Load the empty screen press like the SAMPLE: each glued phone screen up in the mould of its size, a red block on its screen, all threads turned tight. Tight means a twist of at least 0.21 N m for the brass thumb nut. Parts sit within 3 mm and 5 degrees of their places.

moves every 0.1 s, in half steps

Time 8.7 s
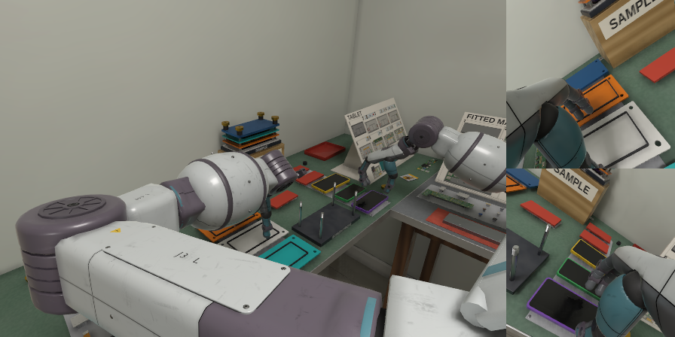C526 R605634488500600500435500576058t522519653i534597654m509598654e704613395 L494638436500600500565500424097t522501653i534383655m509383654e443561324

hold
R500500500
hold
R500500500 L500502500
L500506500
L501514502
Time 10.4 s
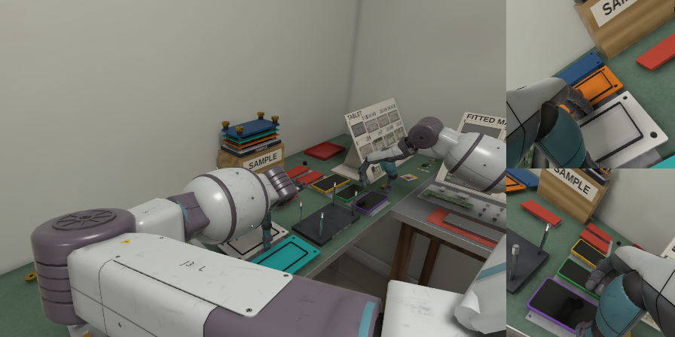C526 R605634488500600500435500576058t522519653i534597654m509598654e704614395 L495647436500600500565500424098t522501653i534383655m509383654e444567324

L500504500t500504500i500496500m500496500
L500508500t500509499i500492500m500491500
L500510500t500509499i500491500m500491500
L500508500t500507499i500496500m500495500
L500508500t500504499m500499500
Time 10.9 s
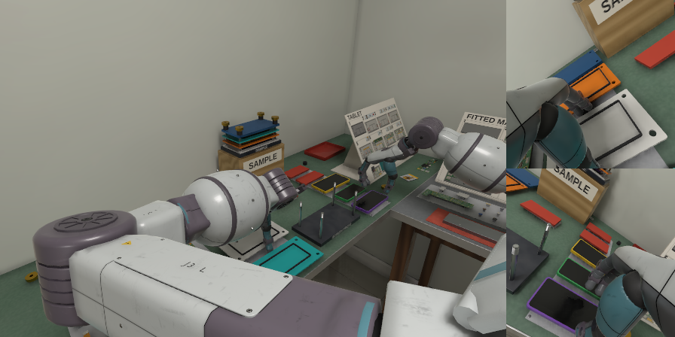C526 R605634488500600500435500576058t522519653i534597654m509598654e704614395 L495649436500600500565500424117t521511653i534374655m509374654e445568324

L500508500i500502500
Lt500501500
Lm499500500
Lt500499500
hold
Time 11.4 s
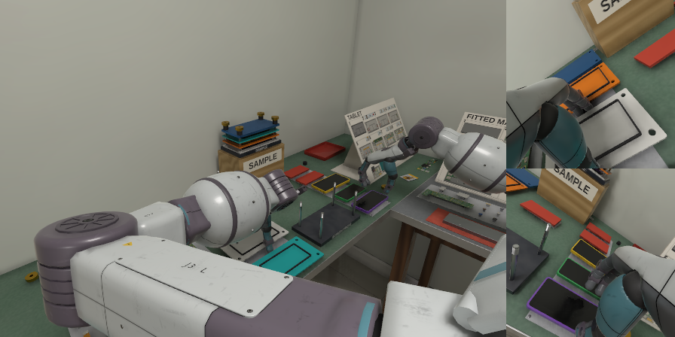C526 R605634488500600500435500576058t522519653i534597654m509598654e704614395 L495650436499600500565501424116t521511653i534376655m509375654e445568324

Lt500497501i500502500m500502500
Lt500494501i500505500m500505500
Lt500491501i500508500m500509500
Lt500489500i500501500m500511500
L500502500t500497501i500501501m500501501
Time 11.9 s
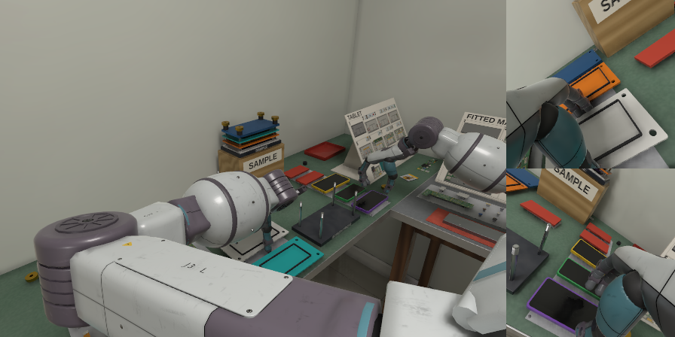C526 R605634488500600500435500576058t522519653i534597654m509598654e704614395 L495650436499600500565501424105t522505653i534380654m509380654e445568324

L500500500t500490503i500505502m500503501
L500498500t500484503i499510501m500506500
L500488500i499509501m500507500
L500476500t500484502m500508500
L504450498
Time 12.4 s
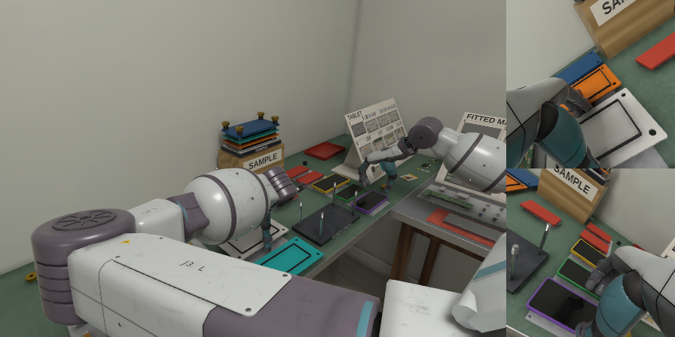C526 R605634488500600500435500576058t522519653i534597654m509598654e704614395 L495647436500600500565500424103t522504654i533380655m509380654e444567324

L510426493
L521406487
L531400486
L546406494
L562418507
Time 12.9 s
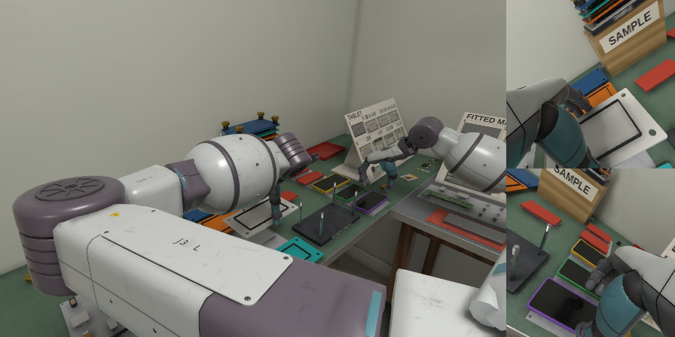C526 R605634488500600500435500576058t522519653i534597654m509598654e704614395 L503623434500600501566501424103t522504654i533380655m509380654e444556325

L580442525
L593462538
L601482545498502501500
L603492544
L605508539
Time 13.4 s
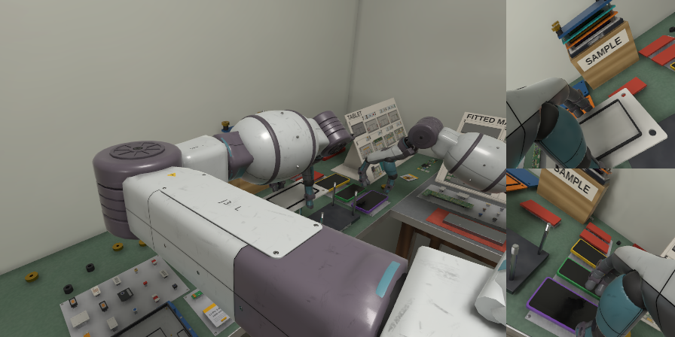C526 R605634488500600500435500576058t522519653i534597654m509598654e704614395 L528616444499600500565500424103t522504654i533380655m509380654e457552344

L602518534
L590522528
L576522522
L554518513
L532510506
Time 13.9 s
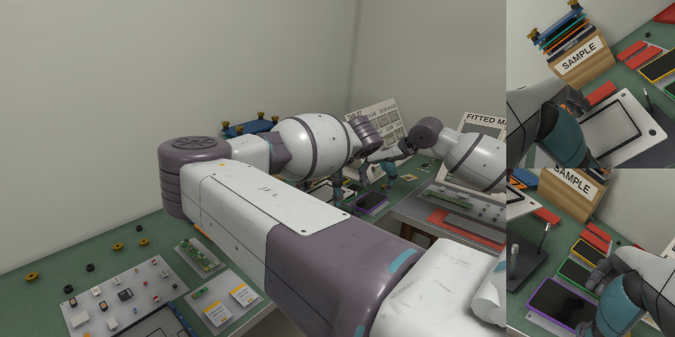C526 R605634488500600500435500576058t522519653i534597654m509598654e704614395 L548622450499600500565500424103t522504654i533380655m509380654e474555358

L513502503
L504500500
hold
hold
hold
L508498507
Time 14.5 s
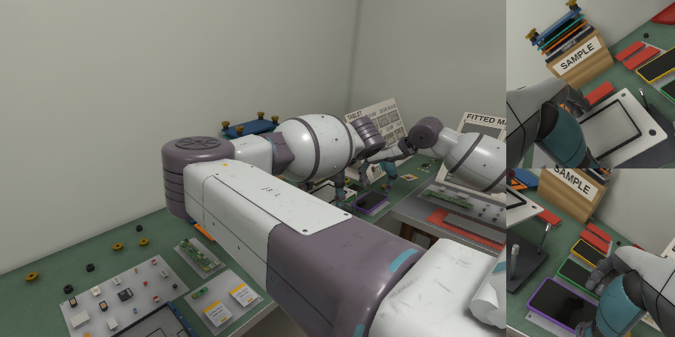C526 R605634488500600500435500576058t522519653i534597654m509598654e704614395 L549622450499600500565500424103t522504654i533380655m509380654e475555359

L516498514
L524498521e526524516
L527498522e530544516
L523502520e528534515
L516504514
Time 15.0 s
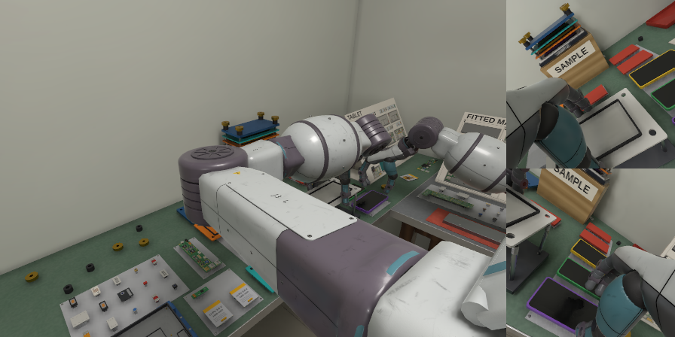C526 R605634488500600500435500576058t522519653i534597654m509598654e704614395 L554622455499600500565500424103t522504654i533380655m509380654e481561363

L507506505
L503508501
L500510500
L500510500
L500510500
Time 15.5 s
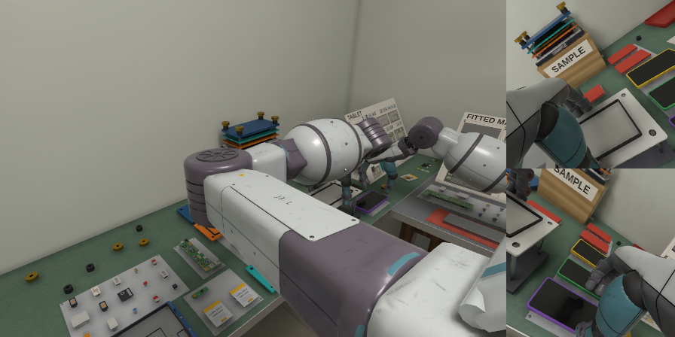C526 R605634488500600500435500576058t522519653i534597654m509598654e704614395 L556625456499600500565500424103t522504654i533380655m509380654e482563363

L500510500
L500510500
L500510500
L500518500
L500528500
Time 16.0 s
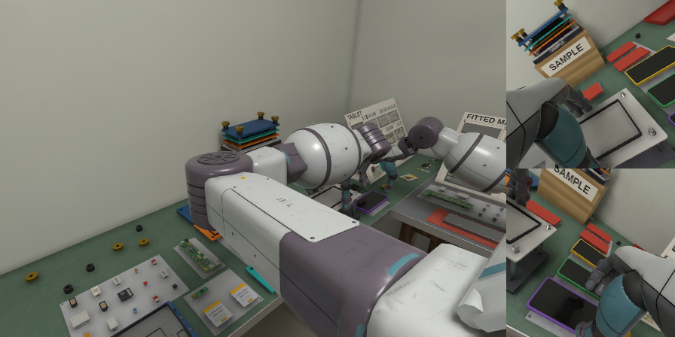C526 R605634488500600500435500576058t522519653i534597654m509598654e704614395 L556629456499600500565500424103t522504654i533380655m509380654e483564363

L500540500e504528498
L500550500e505552493
L498554501e508566489
L497548499e506552490
L500538500e504530496
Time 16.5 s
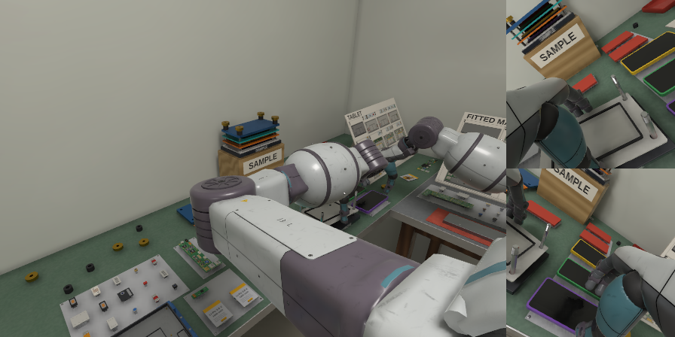C526 R605634488500600500435500576058t522519653i534597654m509598654e704614395 L555641456499600500565500424103t522504654i533380655m509380654e484576362

L500528500
L500518500
L500514500
L500510500
Lt499485502i500508501
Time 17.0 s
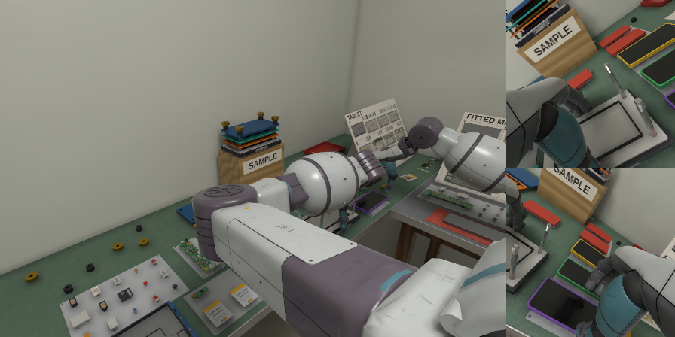C526 R605634488500600500435500576058t522519653i534597654m509598654e704614395 L555646456499600500565500424103t522504654i533380655m509380654e485579361

hold
hold
L500502500501498502500t499492501i500504501m500503500
Lt501500500i499500500m500500501
R496506497 L500500500t501500500i500499500m500499500
R490514494 L500498500t501500500i500499500
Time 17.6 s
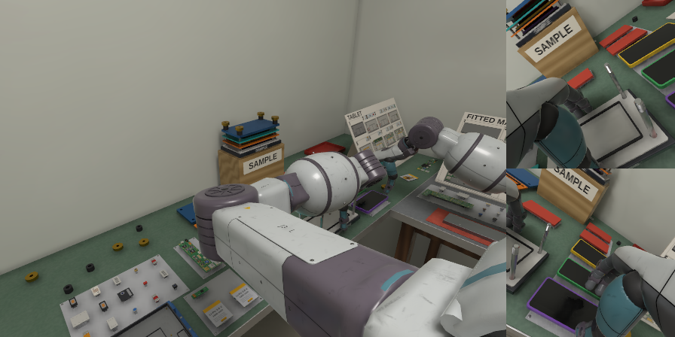C526 R605634488500600500435500576058t522519653i534597654m509598654e704614395 L555646456499600500566501425105t522505654i533380655m509380655e485579361

R483524488500498500500 L500490500t500501500i500498500m500499499
R478530484 L498478501m500498500
R484530486 L496462502t500504499i500497500m500494500
R491526491 L492454502t500504499i500496500m500494500
R496522497 L475446504i500496500
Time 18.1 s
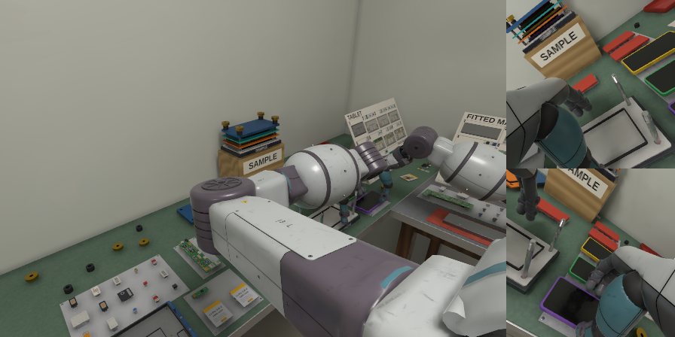C526 R601641485500600500434500575058t522519653i534597654m509598654e702617393 L555639456499600500565501424114t522509653i533375655m509374655e484575362

R498518501 L455440509e471470488
R500510500 L433432514t500501500e459466480
L420430514t500501500
R499502498 L408434513
Rm500499501 L403440513
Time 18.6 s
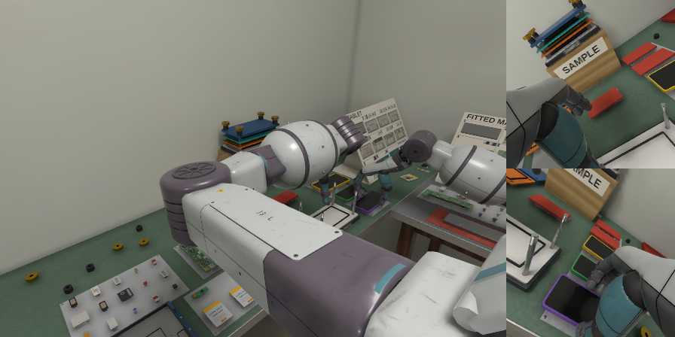C526 R601643485500600500434500575058t522519653i534598654m509598654e702618392 L537622459499600500565501424117t522511653i533374655m509373654e473565357

Ri500499501 L396462508
L394484502499500498500
L391512497
Rt500499501 L392534494e450522445
L394548493502500499500
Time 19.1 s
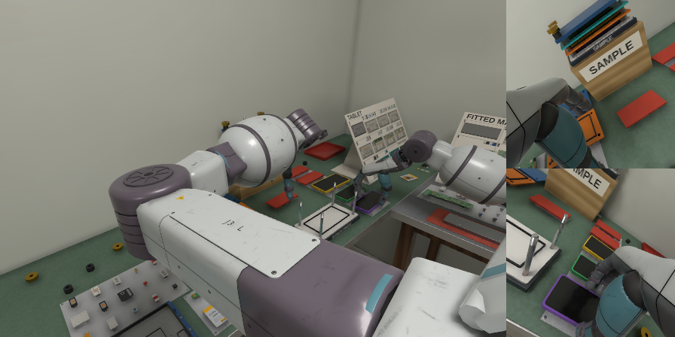C526 R601643485500600500434499575058t522519653i533597655m509598655e702618392 L512619460499600500565500424117t522511653i533374655m509373654e459563345

L395550497
Rm500499500 L397550500
L401548503
Rt500501500 L408544504
Ri501500499 L423540503
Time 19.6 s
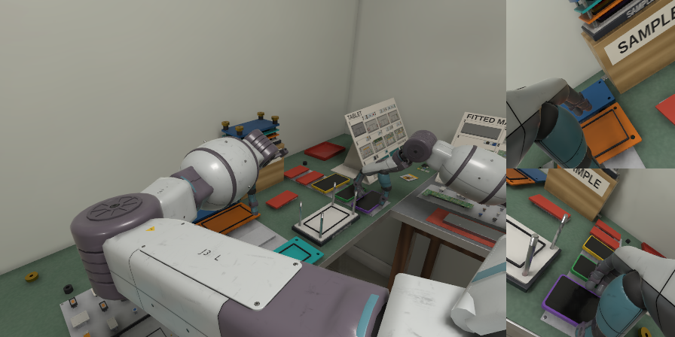C526 R601643485500600500434499575059t521518654i533597655m509598655e702618392 L485632459500600500565500424117t522511653i533374655m509373654e451569334

Rm499499499 L448530504
L468520503
Rt499501499 L485508501
Rm500499500
Ri499500500
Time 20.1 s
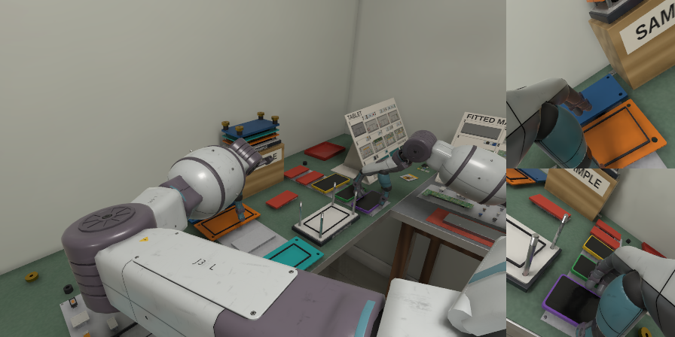C526 R601643485500600500434500575059t521518653i534597654m508597654e702618392 L474638460500600500565500424117t522511653i533374655m509373654e450571331

hold
Rt500499500i499502500m501501500
Rt500494500i500507500m501505500
R500504500t501491500i500510500m501509500
R500506500t501493500i500506500m500508500
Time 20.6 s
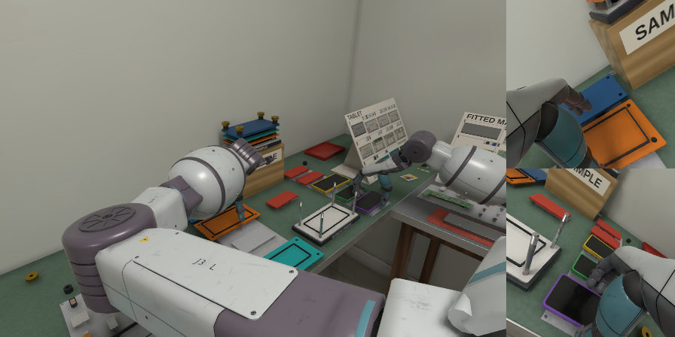C526 R601644485500600500434500575073t521512653i533605654m509604654e702618392 L474638460500600500565500424117t522511653i533374655m509373654e450571331

R500506500m500503500
R500506500i500499500
R500506500t500500501
hold
Rt500501500m499501501
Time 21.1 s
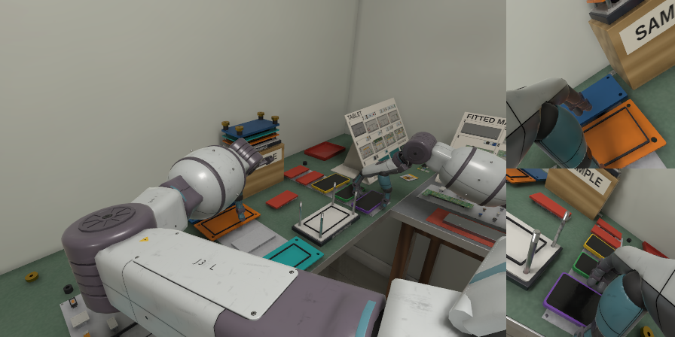C526 R601645484500600500434500575074t521510654i533605654m509605654e702619392 L474638460500600500565500424117t522511653i533374655m509373654e450571331

hold
hold
Ri500498500 Lt500498500m500501500
R501502502t500504500i500495500m501496500 Lt500495500i501502499m500505500
Rt500507500i500492500m501492500 Lt500494500i501505499
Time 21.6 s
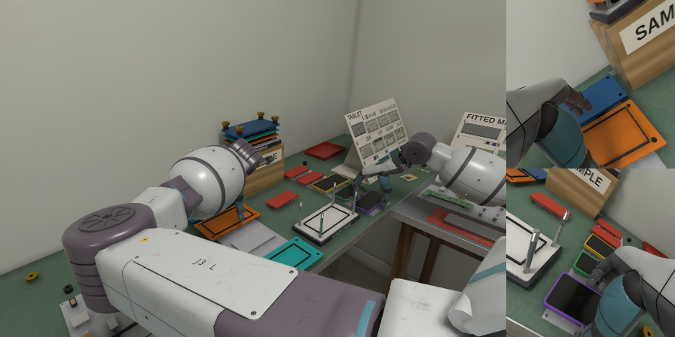C526 R601645485500600500434500575069t522513653i533602654m509603655e702619392 L474638460500600500565500424110t522507653i534377655m509376654e450571331

Rt500510500i500494501m500490500 Lt500494500i500508499m500505500
R500498500t499500500i500500501m500499500 Lt500495500i500503500m500505500
R500496500t500507500i500498500m500498499 Li500503500m500505500
R500488500t501514499i500494499m500495498 Lt500495501i500504501m500502501
R498474501t501519498i499491499m500492498 Lt499500500i500501500m500502500
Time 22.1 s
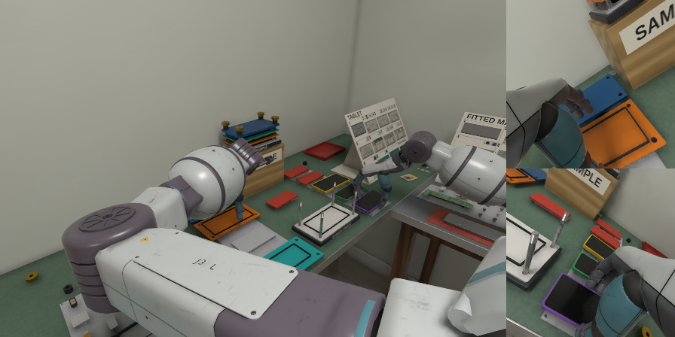C526 R601644485500600500434500575063t522516653i534599655m509600654e702618392 L474638460500600500565500424097t522500653i534384655m509382655e450571331

R496450500499498498500
R491430500t500514498i500490499m500490499 Lt500502500
R480410501501500497500t499492501i501501500m500500501
R478420500t499489502
R487456500
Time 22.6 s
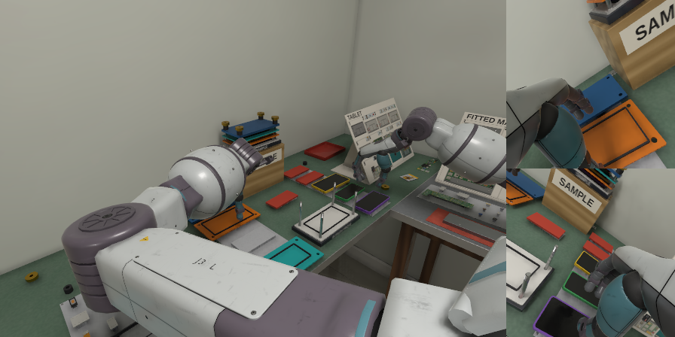C526 R598626485502600501434501575045t521526653i534592654m509592654e701610401 L474638460500600500565500424098t521501653i534383655m509383654e450571331

R497492499 L500502500
hold
hold
hold
R502508499t500498500i500502501m500502501
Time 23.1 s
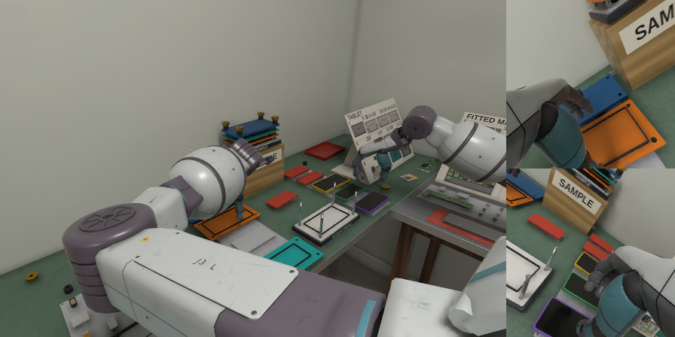C526 R598625485502600500434501575050t521523653i534593654m509593654e701609402 L474638460500600500565500424098t521501654i534383655m509383654e450571331

R505516497t500495500i500505501m500506501
R508524498t500491500i500508500m500509500
R508528498t500490500i500510500m500510500
R510532497t500491500i500509500m500508500
R510530497m500505500
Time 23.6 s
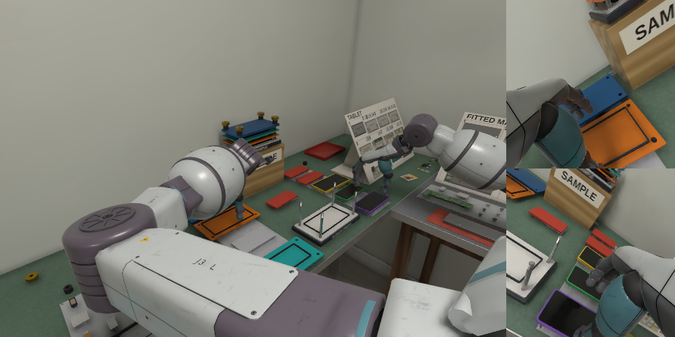C526 R600632484502600500434501575075t521511653i534606655m509606655e702612398 L474638460500600500565500424098t521501654i534383655m509383654e450571331

R508530498499502503500
R508530498
R510530497
R508530498
R506532499
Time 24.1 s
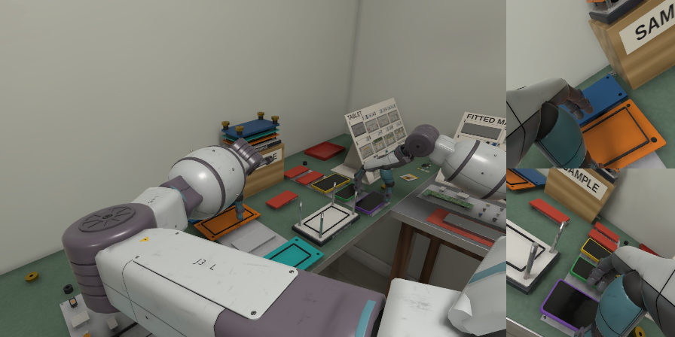C526 R602640484500600500434500575078t521509653i534607655m509607655e703616394 L474638460500600500565500424098t521501654i534383655m509383654e450571331

R504532500
R502528499
R502522499
R500514500
hold
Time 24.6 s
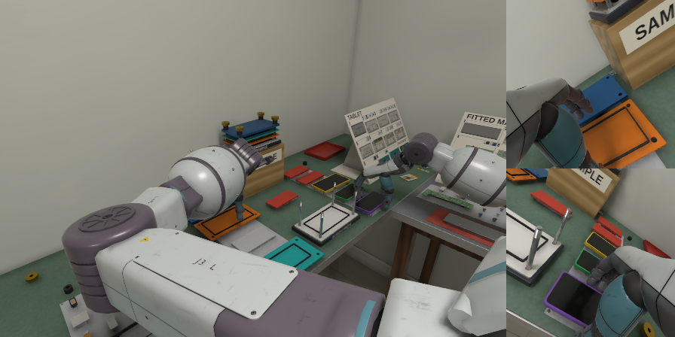C526 R602646484500600500434501575078t521509653i534607655m509607655e703618391 L474638460500600500565500424098t521501654i534383655m509383654e450571331

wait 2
R500498500t500504500i500498500m500496500
R500498500500498500500t500507500i500494500m500493500
Rt500510500i500491500m500490500
Rt500510500i500490500m500495500
Rt500502500i500501500m500499500
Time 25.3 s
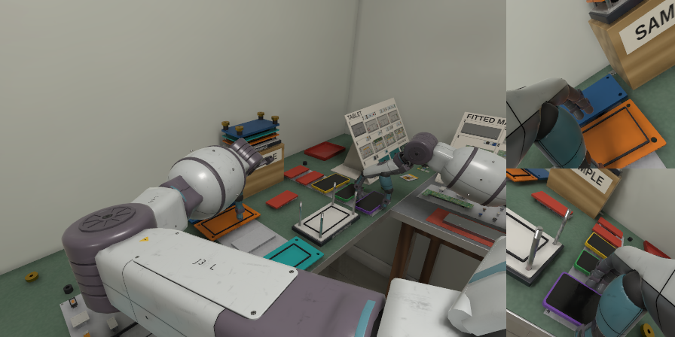C526 R602645484500600500434501575066t521515654i534601655m509601655e703618391 L474638460500600500565500424098t521501654i534383655m509383654e450571331

Rt501509499i499499499m500497498
Rt501516498i499495499m499493498
R500496500t501516498i499493499m499492498
R500486500t501518498i499490500m500489499
R500472500
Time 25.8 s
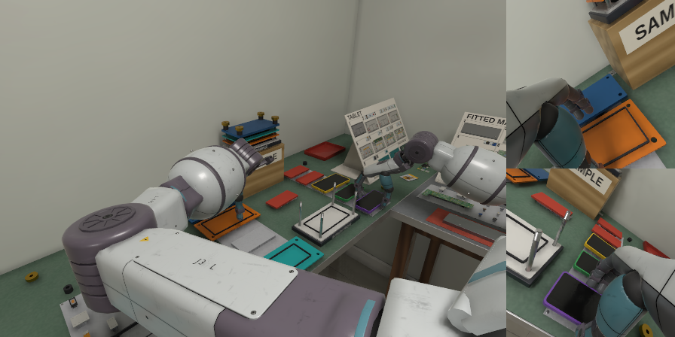C526 R602644484500600500434501575064t522517653i533601655m509600655e703617392 L474638460500600500565500424098t521501654i534383655m509383654e450571331

R496452500m500489498
R491430500i500491499
R480410501501502497500
R469400496500502496500
R456406489e477456561
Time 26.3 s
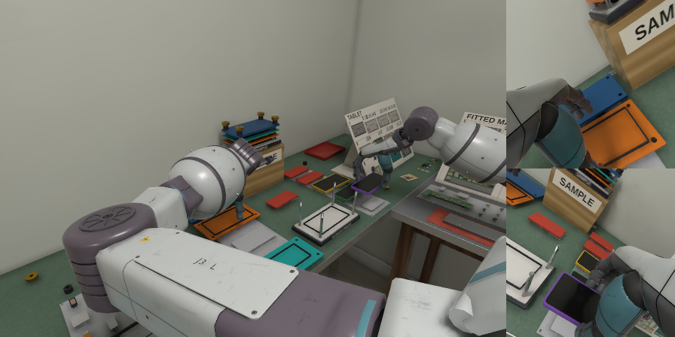C526 R597623483502600500434501575063t522516653i534600655m509600654e703609401 L474638460500600500565500424098t521501654i534383655m509383654e450571331

R444420479500500496500e472462559
R430446464500500496500e464474554
R419468451498500496500e455490548
R413490443499500498500e442512540
R409502439499500498500
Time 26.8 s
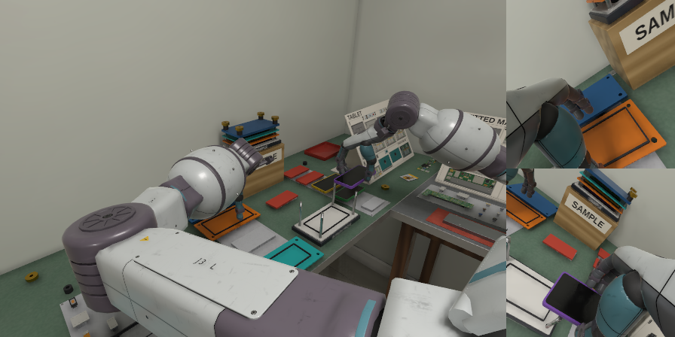C526 R578613471506600500435504576063t522516653i534600655m509600654e692604414 L474638460500600500565500424098t521501654i534383655m509383654e450571331

R406510438
R408508441500500500500
R419514447
R433520456
R457528472
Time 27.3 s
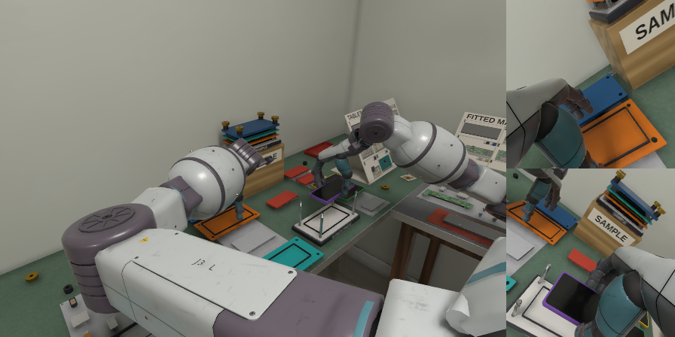C526 R557618458507600500435505576063t522516653i534600655m509600654e673614421 L474638460500600500565500424098t521501654i534383655m509383654e450571331

R479536486500500500500t500519497
R495552494
R499566498
R502572499
R502568499
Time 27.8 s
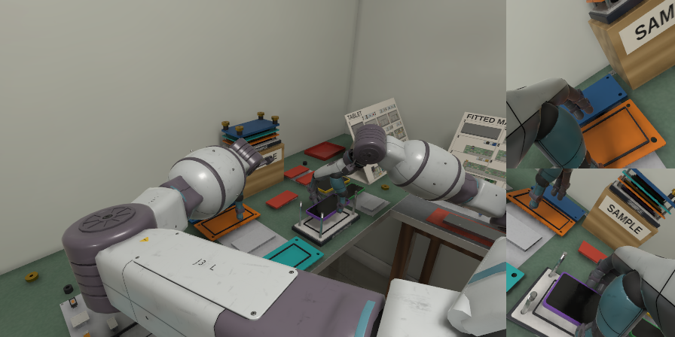C526 R555633457507600500435505576063t521516653i534600655m509600654e673619416 L474638460500600500565500424098t521501654i534383655m509383654e450571331

R500550500
R500532500
R500514500
hold
hold
hold
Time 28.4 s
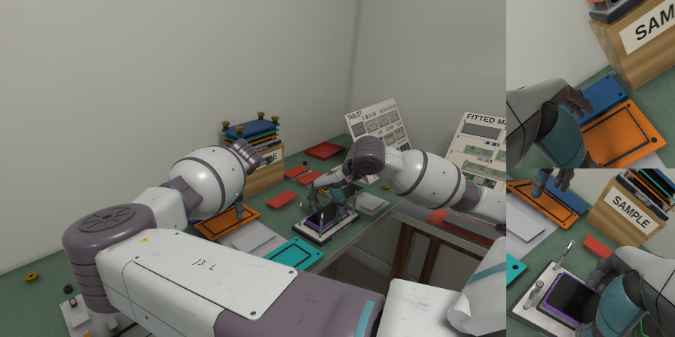C526 R555639457507600500435505576063t521516653i534600655m509600654e675622413 L474638460500600500565500424098t521501654i534383655m509383654e450571331

R502502499501500497500
R502506499501498497500
R502506499501498497500
R500506500501498497500
hold
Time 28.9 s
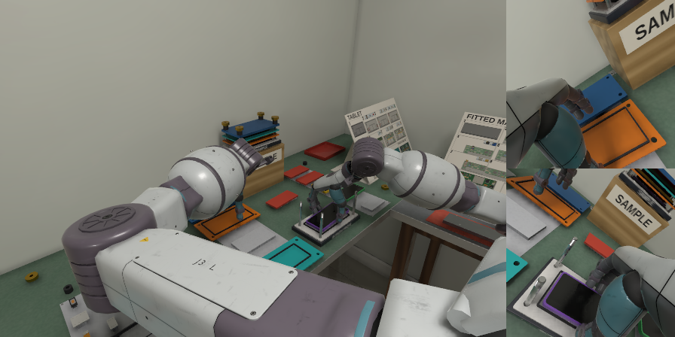C526 R556641457509600501434506575063t521516653i534600655m509600654e675621413 L474638460500600500565500424098t521501654i534383655m509383654e450571331

R496500500
R496498500
R496500500
R499502498504500503500
R503504496507500505500
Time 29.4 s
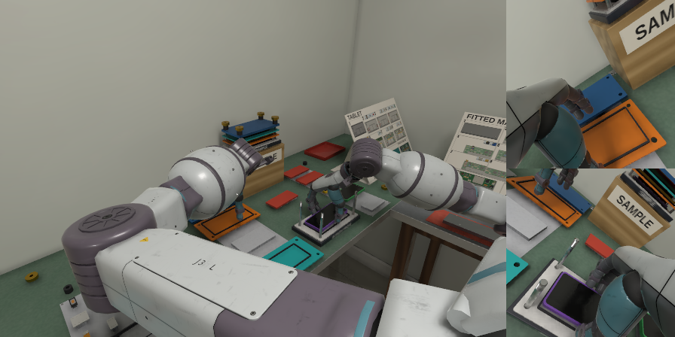C526 R555641457509600501434505575063t521516653i534600655m509600654e675622413 L474638460500600500565500424098t521501654i534383655m509383654e450571331

hold
hold
hold
R499500498
R499500498t500514499i500494500m500493499
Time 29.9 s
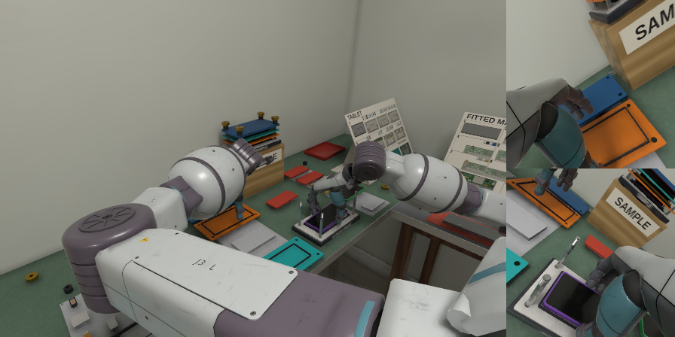C526 R555642456507600504434502575063t521516653i534600655m509600654e676622411 L474638460500600500565500424098t521501654i534383655m509383654e450571331

R500500500501498502500t500505500i500498500m500498500
R500498500t501500500i500501500m500501500
Rt501500500
Rt500498500i500501500m500501500
Rt500496500i500503500m500503500
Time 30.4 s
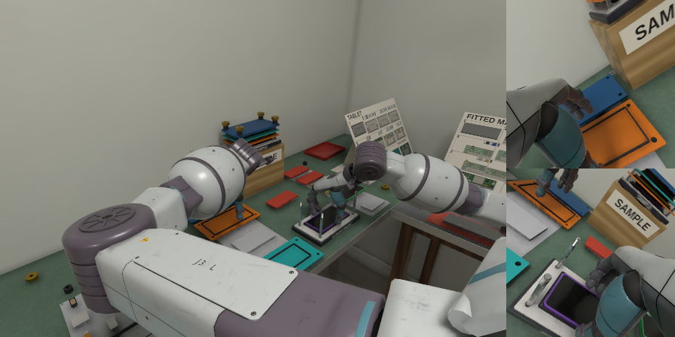C526 R555641456506600504433501575065t521516653i534601655m509601655e677622411 L474638460500600500565500424098t521501654i534383655m509383654e450571331

R500498500t500494500i500506500m500506500
R500490500i500505500
R500480500
R499468503
R496462506
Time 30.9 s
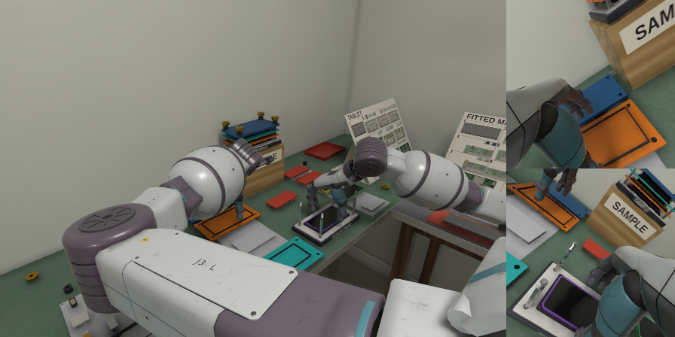C526 R555638456506600504433501575076t521510653i534606655m509606655e676621413 L474638460500600500565500424098t521501654i534383655m509383654e450571331

R487468522
R476480541498500501500
R467492568
R465500587498500501500
R471504598
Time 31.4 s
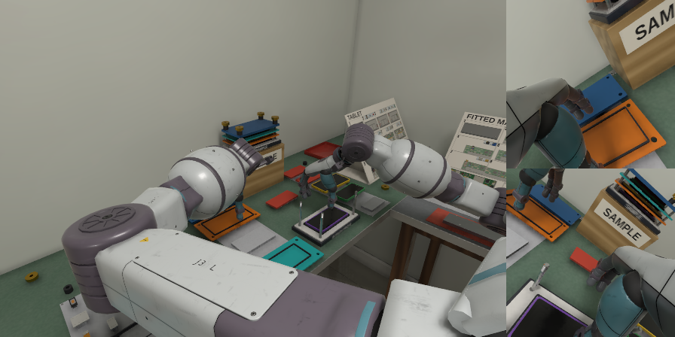C526 R549633470506600503433502575076t521510653i534606655m509606655e666620419 L474638460500600500565500424098t521501654i534383655m509383654e450571331

R481504604499500503500
R492504607
R503502608502502504500
R510502609502502504500
R517500608
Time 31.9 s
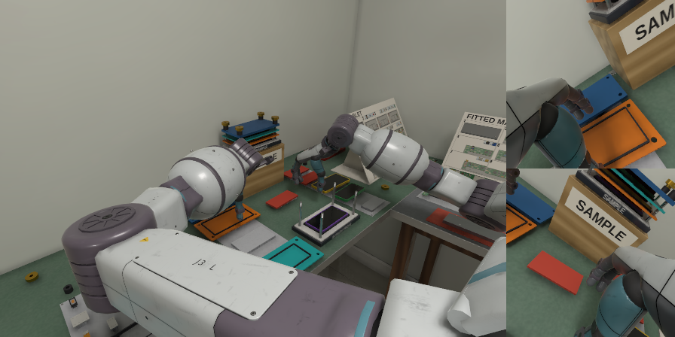C526 R547633498504600501434502575076t521510653i534606655m509606655e657617425 L474638460500600500565501424098t521501654i534383655m509383654e450571331

R517500608502500504500
R514498607
R508498608501502502500
R497498609501502502500
R483500607
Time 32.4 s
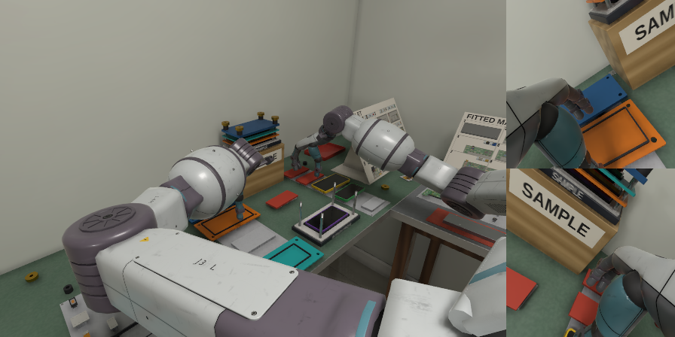C526 R549633526502600500434502575076t521510653i534606655m509606655e645610432 L474638460500600500565501424098t521501654i534383655m509383654e450571331

R474502603502502504500
R468504588
R471508571
R480508548
R488508530
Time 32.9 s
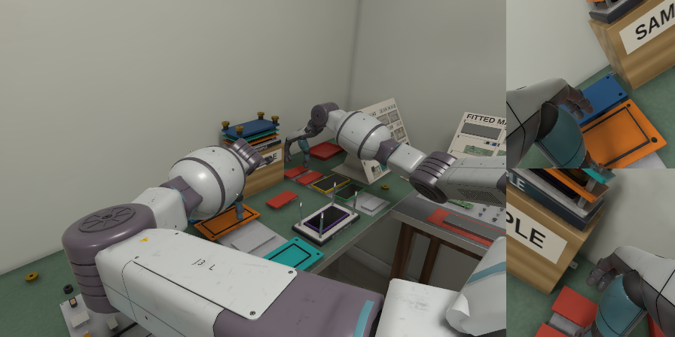C526 R542634547501600499435501576076t521510653i534606655m509606655e625602439 L474638460500600500565500424098t521501654i534383655m509383654e450571331

R496506515
hold
hold
hold
R500506500t500503500i500498500m500498500
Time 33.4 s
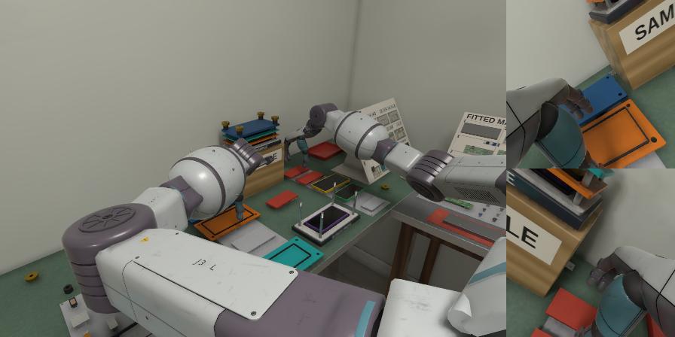C526 R542634549501600500435500576076t521510653i534606655m509606655e624601439 L474638460500600500565500424098t521501654i534383655m509383654e450571331

R501514502t500506500i500495500m500495500
R503518501
R503518501t500504500i500495500m500495500
R501518502t500503500i500498500m500498500
R501520502499500503500t500499500
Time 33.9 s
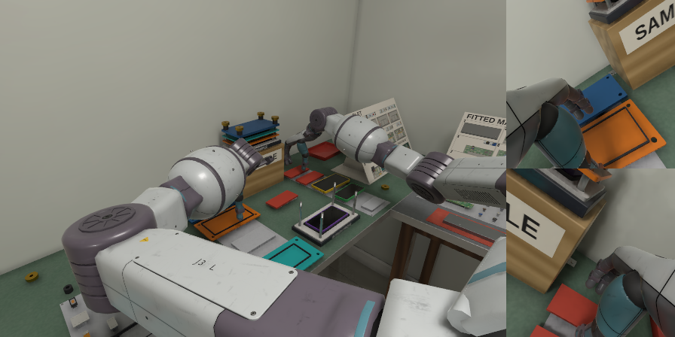C526 R542639549501600500435500576064t521516653i534600655m509600655e624602438 L474638460500600500565500424098t521501654i534383655m509383654e450571331

R500524500t500502500i500498500m500498500
R500528500500500500500t501500500i500499500m500499500
R500526500t500501500
R500520500
R500512500
